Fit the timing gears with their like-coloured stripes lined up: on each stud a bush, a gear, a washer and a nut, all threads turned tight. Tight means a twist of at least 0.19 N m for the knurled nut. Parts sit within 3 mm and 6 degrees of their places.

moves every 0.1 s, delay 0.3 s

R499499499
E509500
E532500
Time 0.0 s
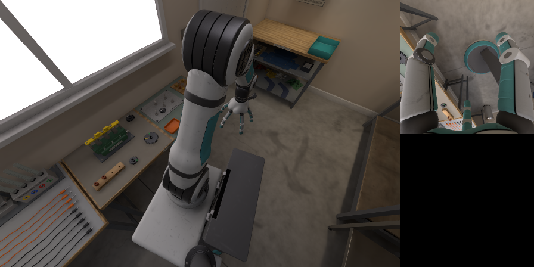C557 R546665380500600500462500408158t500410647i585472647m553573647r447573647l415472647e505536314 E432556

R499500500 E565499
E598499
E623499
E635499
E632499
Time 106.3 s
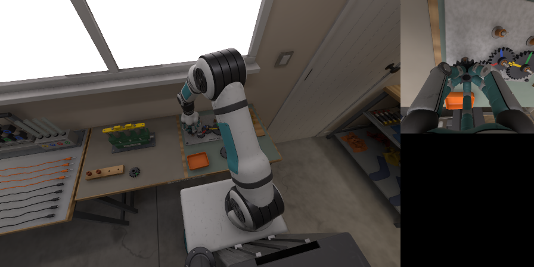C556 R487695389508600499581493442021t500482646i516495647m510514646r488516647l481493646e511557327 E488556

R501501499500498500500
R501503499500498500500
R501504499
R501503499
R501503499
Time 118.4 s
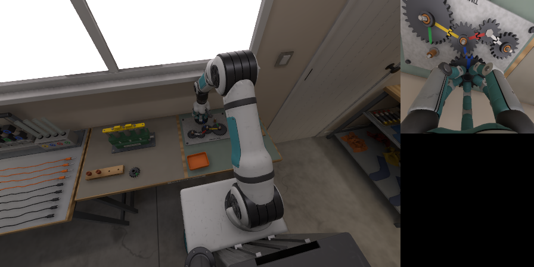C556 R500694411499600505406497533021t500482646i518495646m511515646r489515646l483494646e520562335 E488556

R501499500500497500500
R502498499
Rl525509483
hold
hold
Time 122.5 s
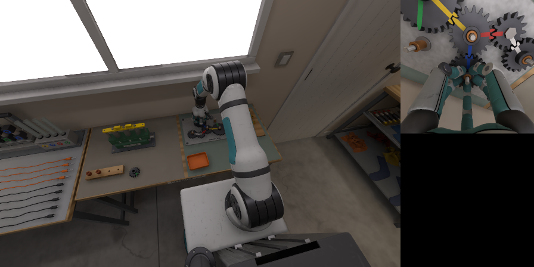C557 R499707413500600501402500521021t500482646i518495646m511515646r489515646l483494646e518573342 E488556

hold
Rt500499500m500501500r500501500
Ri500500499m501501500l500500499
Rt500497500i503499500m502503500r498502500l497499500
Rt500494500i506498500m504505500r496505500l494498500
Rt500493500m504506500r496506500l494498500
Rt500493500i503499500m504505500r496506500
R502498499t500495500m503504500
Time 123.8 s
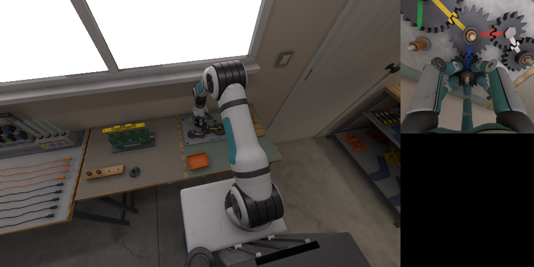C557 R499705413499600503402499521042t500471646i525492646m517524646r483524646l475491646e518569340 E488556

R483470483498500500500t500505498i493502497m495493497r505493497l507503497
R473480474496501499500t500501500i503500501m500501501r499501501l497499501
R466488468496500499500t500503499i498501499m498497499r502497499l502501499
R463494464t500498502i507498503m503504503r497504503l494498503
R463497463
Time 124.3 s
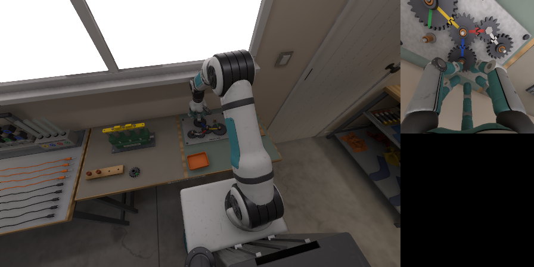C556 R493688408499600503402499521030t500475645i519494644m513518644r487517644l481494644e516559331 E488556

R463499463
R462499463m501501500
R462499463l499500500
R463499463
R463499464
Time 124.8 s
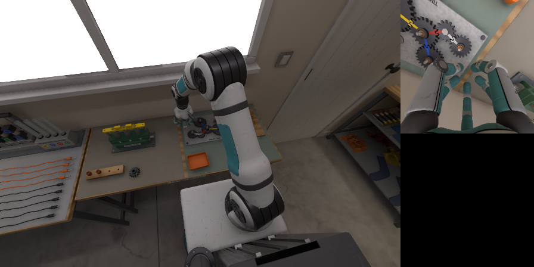C556 R472686389500600501402500521035t500474647i525492647m515521647r485520647l476492647e507554322 E488556

R463499464
R462499464
R462499463
R463499463
R463499464
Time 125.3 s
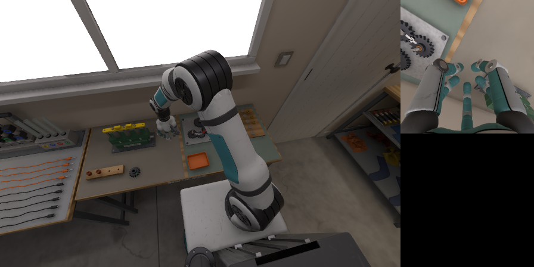C556 R450686369501600501402500521035t500474647i525492647m515521646r485520647l476492647e497552313 E488556

R462499464
R462499463
R463499463
R464500463
R464503465
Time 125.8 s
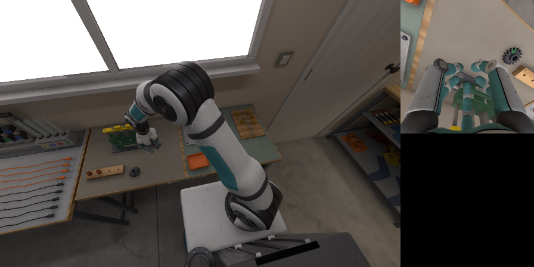C556 R428686349501600501402500521035t500474647i525492647m515521646r485520647l476492647e487554304 E488556

R466508467
R473516473
R482523481
R491521490
R498514497
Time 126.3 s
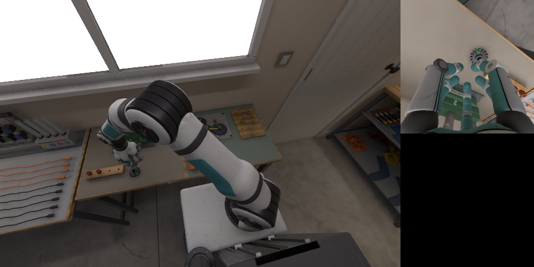C556 R407689330501600501402501521035t500474647i525492647m515521646r485520647l476492647e476560297 E488556

R501506499
hold
hold
R501504499
R501511499
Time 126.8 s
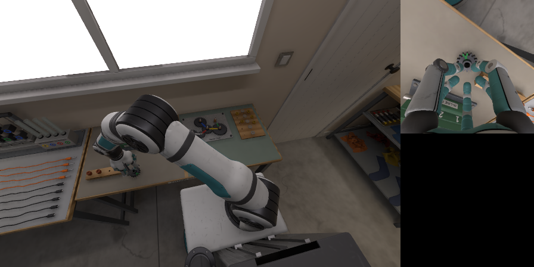C556 R404698327500600501402500521035t500474647i525492647m515521646r485520647l476492647e472565297 E488556

R502516499
R502518499
R501517499
R501515499
R501511500
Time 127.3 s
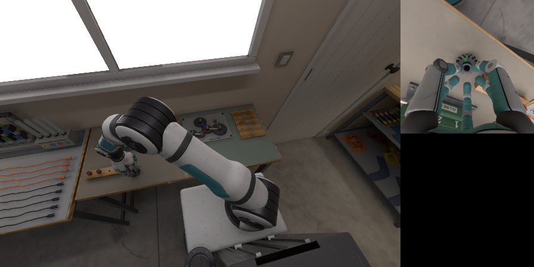C556 R404703327500600500402500521035t500474647i525492647m515521646r485520647l476492647e470569298 E488556

R502508500
hold
R501500499
hold
Rr500501500
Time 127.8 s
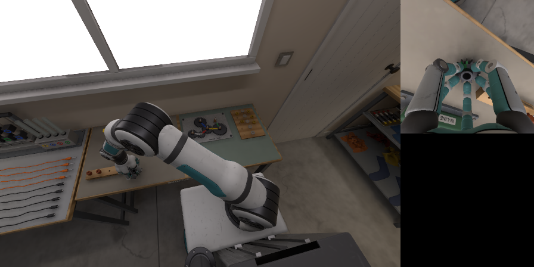C556 R404710327500600500402500521035t500474647i525492647m515521646r485520647l476492647e468573299 E488556

Rt500502500i498501500m499499500r502498500l502501500
Rt500505500i495502500m497496500r504496500l505502500
Rt500505500
Rt500505500i495502500m497496500r501499500l505501500
Rt500501500i495502500m497496500l506501500
Rt500499500i495502500m497496500l501500500
Ri499500500m497496500
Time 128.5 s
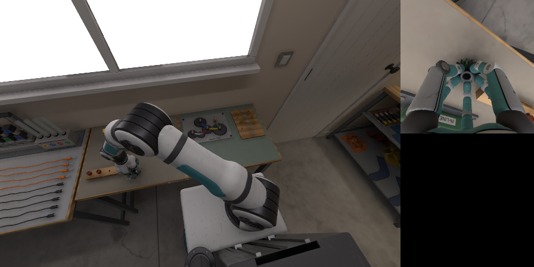C556 R404710327500600501402500521027t500478647i520494647m513517647r488517647l480494647e468573299 E488556

Rt500505497i494502496m497496497r504495497l507502496
Rt500513494i484505490m491488491r510486491l518505490
Rt500519490i476508484m486481484r515479485l527508483
Rt500519490i474508483m485479483r514480485l528508482
hold
hold
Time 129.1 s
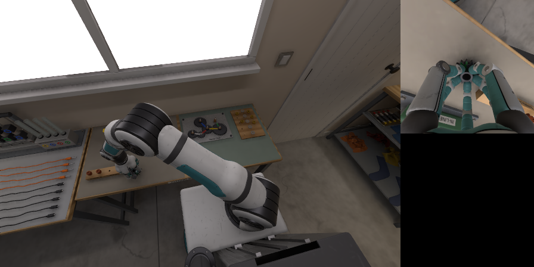C556 R404711327500600501402500521021t500480646i518495646m510514646r490515645l481495646e468573299 E488556

R501495499
R501489500
R502480500499501501500
R504471501
R508462504500502500500
R513457509500503500500
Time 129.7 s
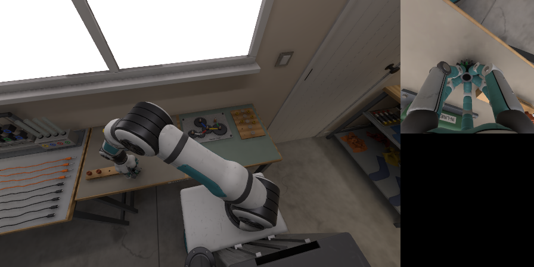C556 R404707327500600500402500521020t500481646i517495646m510514646r490515645l481495646e470570299 E488556

R522462516500504500500
R531471522500505500500
R538483527500505499500
R542493530500505499500
R543498531500506500500
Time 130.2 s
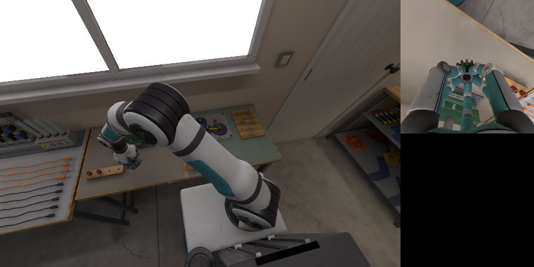C556 R413688334499600500404499528020t500481646i517495646m510514646r490515645l481495646e481556299 E488556

R543498531500506500500t500519489m487479484l528506482
R543498531501506500500
R543499531501506499500
R543499531500506499500
R543498531500506500500
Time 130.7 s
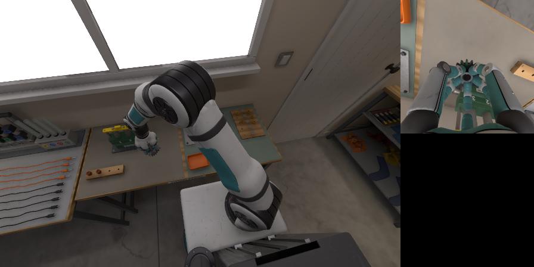C556 R437686351499600500407499538020t500481646i517495646m510514646r490515645l482495646e493551306 E488556

R543498531501506500500
R543498531501505499500
R543498531500505499500
R543499531500506500500
R543499531500506500500
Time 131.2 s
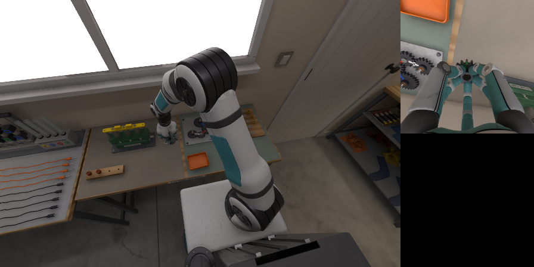C556 R460686368500600500412500548020t500481646i517495646m510514646r490515645l482495646e503549313 E488556

R543498531501506500500
R543498531501506500500
R543498530500506499500
R543498531500506499500m487479485r512480486l528505482
R543499531501506500500
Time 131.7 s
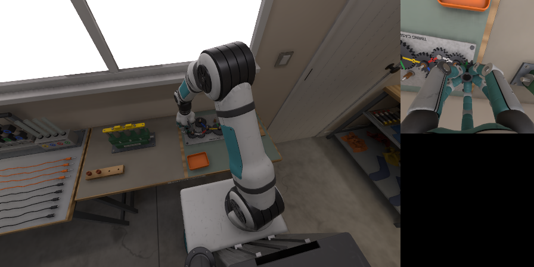C556 R484686386499600500418499558020t500481646i517495646m510514646r490515645l482495646e514550321 E488556

R543499531501506500500
R543498531501505500500
R543500531501505500500
R541503530502505500500
R536510525502504500500
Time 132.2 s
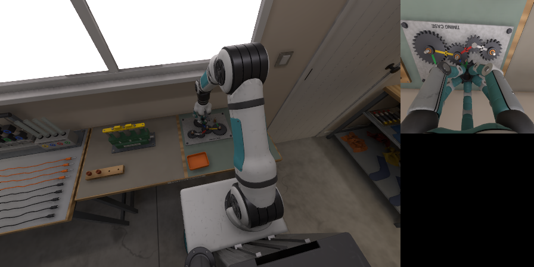C556 R508686403499600500425499566020t500481646i517495646m510514646r490515645l482495646e524555329 E488556

R529516520502503500500
R517517512
R506513504501501499500
R501506500
R500501499
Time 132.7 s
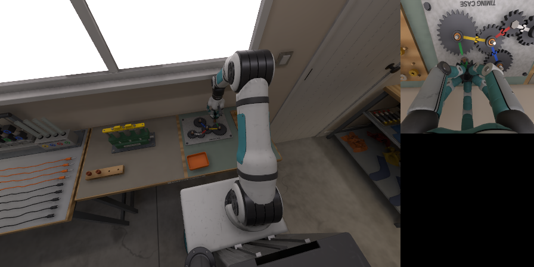C557 R524693416499600502430498571020t500481646i517495646m510514646r490515645l482495646e531563338 E488556

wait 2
R501498499
hold
R500500499
R500503500
R500504500
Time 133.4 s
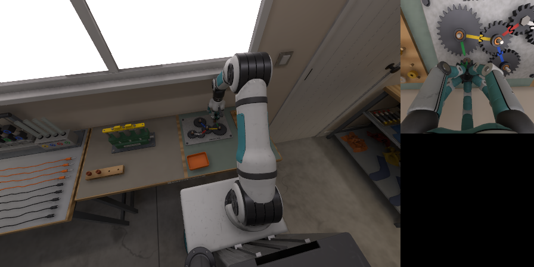C556 R525695416500600503430498571020t500481646i517495646m510514646r490515645l482495646e531564339 E488556

R501503499t501520488m488480485
R501503499
R501503499
R500503500
R500504499499500500500
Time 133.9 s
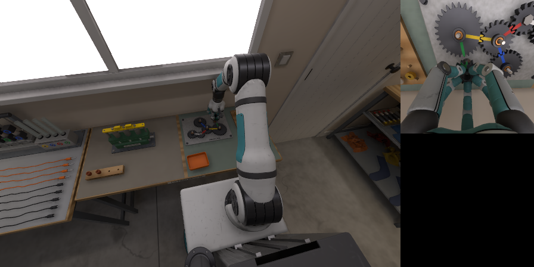C556 R525698416500600503430498571020t500481646i517495646m510514646r490515645l482495646e531566340 E488556

R501504499
R501503499
R501503500
R501503499499500500500
R501504499
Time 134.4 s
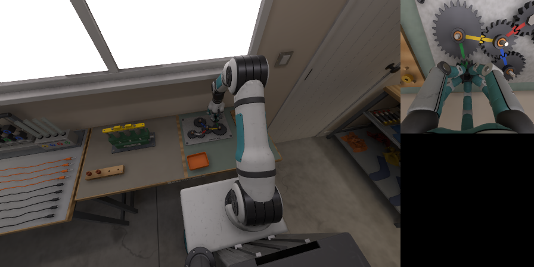C556 R525701416500600502430499572020t500481646i517495646m510514646r490515645l482495646e531568341 E488556

R500504500499500500500
R500503500
R501503499
R501503499
R501503499
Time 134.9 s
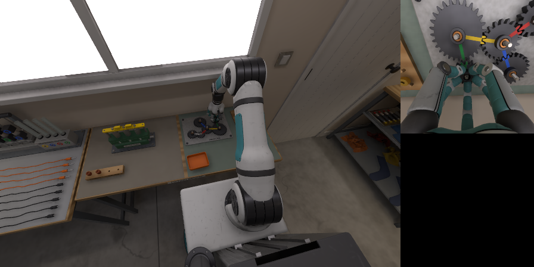C556 R525704416500600500430500572020t500481646i517495646m510514646r490515645l482495646e531570343 E488556

R500504499
R500504499
R500503499
R501502499
R501501499
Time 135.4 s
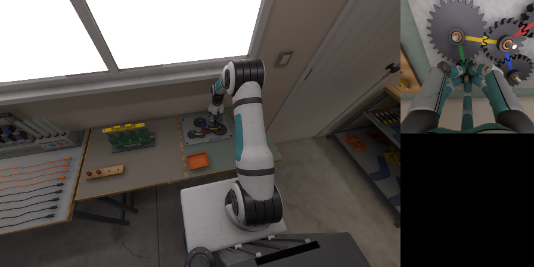C556 R525707416500600500430500571020t500481646i517495646m510514646r490515645l482495646e531572344 E488556

Rt501520487m488480486r511480486
Rt501520487
Rt501520488l529505482
R501498499
hold
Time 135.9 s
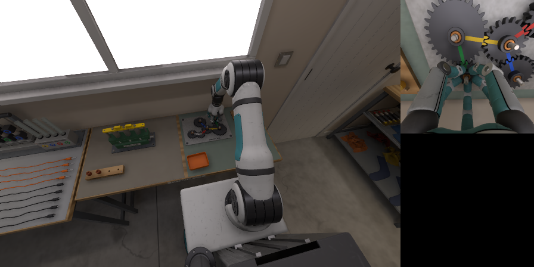C556 R525707417500600500430500572020t500481646i517495646m510514646r490515645l482495646e531572344 E488556

Rt501520488
Rt501520488
R500499500t501517490i478506486m490483489r510483489l525505485
R500500499t500507496i490503495m496492496r504493496l511502495
R501500499t500499500i500500501m499500500r500499500l500500501
Ri501500500m500501500r499500500l499500500
R501501499r499500500
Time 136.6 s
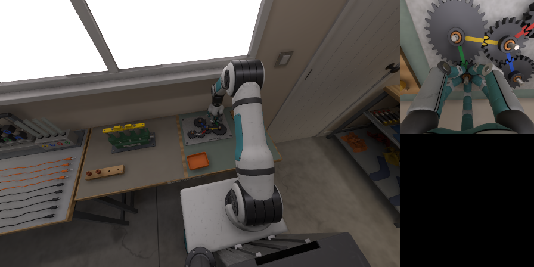C556 R525707417500600500430500572020t500481646i517495646m510514646r490515645l482495646e531572344 E488556

Rt500500499i500500499m500500499r500500499l499500499
Rt500498499i502499499m501501499r499501499l498499499
Rt500495500i506498500m504505500r497504500l494497500
Rt500494500i507497500m505506500r495505500l493497500
Rt500496501i507497501m506507501r496504501l493497501
Rt500497501i506498501m505506501
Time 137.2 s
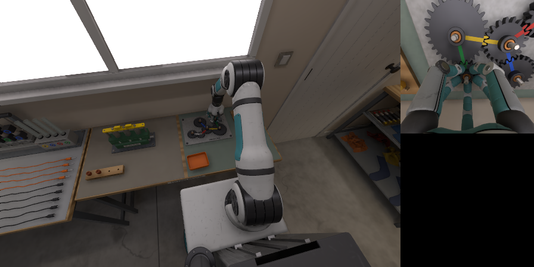C556 R525707417500600500430500571026t500478646i520494646m511516646r489517645l479494646e531572344 E488556

R501495498501500500500t500498501m503504501
R501488498502500501500t500501499i498501499m499498499r501498499l502500499
R501479499502501501500t500507497i490503496m493491496r505493496l510503496
R503474499501502500500t500500501i500500501m499500500r499501500l500500501
R512478495499504500500t500498501i501500501m501501501r499502501l499500501
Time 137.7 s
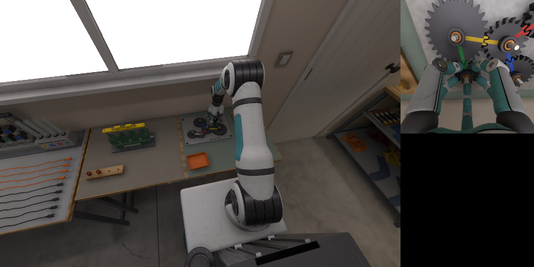C557 R525706416500600501430499571040t500472646i528491646m517524646r485521646l472491646e531570343 E488556

R524486489498507500500t500503499i495501498m497496498r503496499l505502498
R537493485498510500500t500499500i501500500m501501501r499502501l499500500
R546496482499511500500t500499501r499502501
R549498480500511500500i504499502l496499502
R549499479500512500500
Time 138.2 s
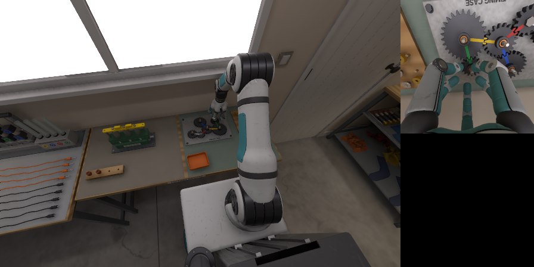C556 R532696413500600501437499577031t500476645i522493645m514519645r487518645l478493645e536563338 E488556

R549499479499512499500
R549499479500511499500
R549500479500511500500
R549500479500512500500
R546501481500511499500
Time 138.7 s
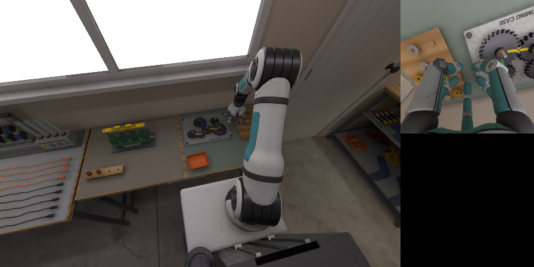C556 R559696402500600500455500589037t500473647i525492646m516521646r485521646l475492646e549558333 E488556

R542502483500510499500
R530504487499508500500
R517506492499506500500
R507504496
hold
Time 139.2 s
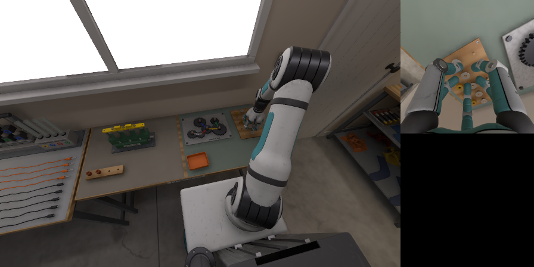C556 R583697392500600500475499597037t500473647i525492646m516521646r485521646l475492646e560557329 E488556

R500499499
hold
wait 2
R499499499
R498499499
hold
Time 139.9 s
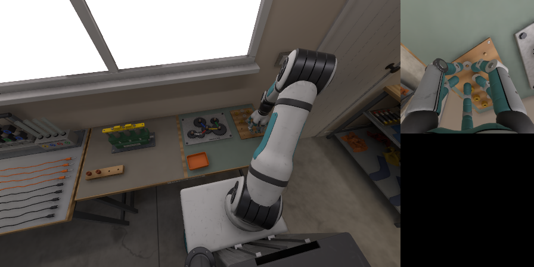C556 R586698391500600500478500598037t500473647i525492646m516521646r485521646l475492646e561558329 E488556

hold
hold
R500504499
R500510499
R501515500
R501518499
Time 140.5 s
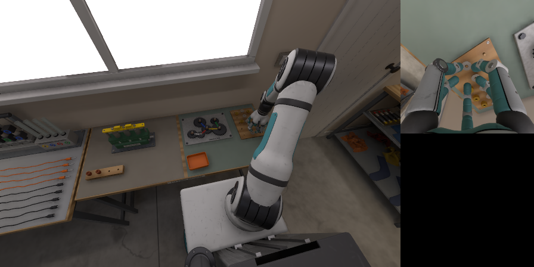C556 R586699391500600500478500598037t500473647i525492646m516521646r485521646l475492646e561559330 E488556

R500518499
R500516499
R500511499
R500507499
R500503499
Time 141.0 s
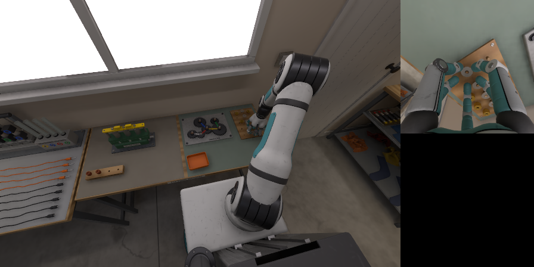C556 R586708391500600500478500598037t500473647i525492646m516521646r485521646l475492646e563565334 E488556

hold
hold
Rt500502500i499500500m499499500r500499501l501500500
Rt500506500i496501500m497496500r502497501l505501500
Rr502496500
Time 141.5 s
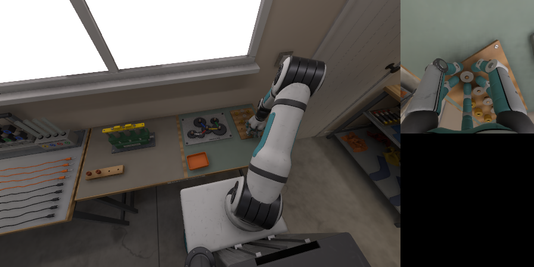C556 R586711391500600500478500598037t500473647i525492646m516521646r485521646l475492646e564566335 E488556

Rt500506500i496501500m497496500r503495500l505501500
Rt500506500i495501500m497496500r503495500l505502500
Rt500506500i495501500m497496500r503496500l505502500
Rt500500499i495502500m500499500r500500499l501500500
Rt500503498i499501499m499498499r502497498l502501499
Rt500508497i494502497m495493496r506492496l508503496
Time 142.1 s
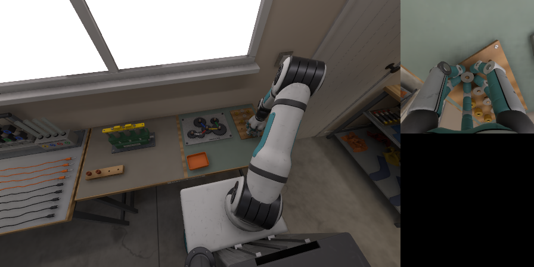C556 R586711391500600500478500598025t500480648i520493647m512517647r487517648l480493647e564566335 E488556

Rt500512495i489504493m492489493r509487493l514504493
Rt500512494i487504493m491488492r510487492l515505492
Rr509487492
Rt500512494
Rm491487492
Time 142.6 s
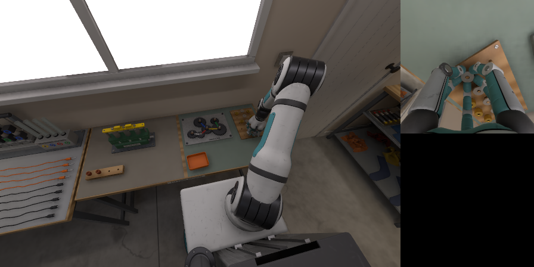C556 R586711391500600500478500598023t500482647i518494646m512516647r488516647l482494647e564566335 E488556

hold
R499498499t500512494i487505493r510486492l515505492
R499493499r510486491
R499486499t500513493i486505492m491486491l515505491
R495477500
R489470501
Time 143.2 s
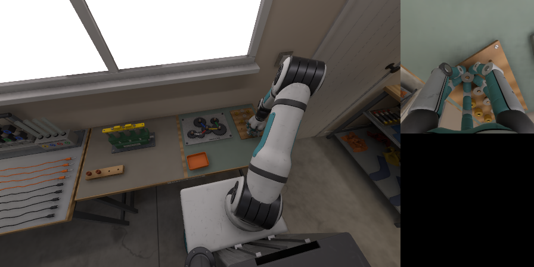C556 R586711390500600500478500598023t500482647i518494646m511516646r488516647l482494647e563565335 E488556

R477472502
R466478503
R457487504
R452494505
R450498505
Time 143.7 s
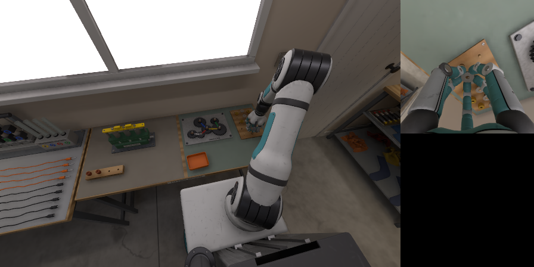C556 R579698392500600500478500598023t500482647i518494646m511517647r488516647l482494646e556556329 E488556

R450499505
R450499506
R451500506
R455503505
R461507503
